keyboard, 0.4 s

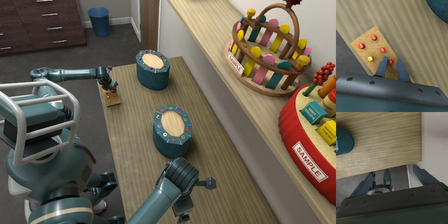R 66 667 182, 0 100 0, 33 0 -94, 110. L -285 1039 973, 14 94 31, 91 0 -42, 26. Base. Camera 1080, 6 79 61, 100 -7 0

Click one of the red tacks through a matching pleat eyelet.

L> f2
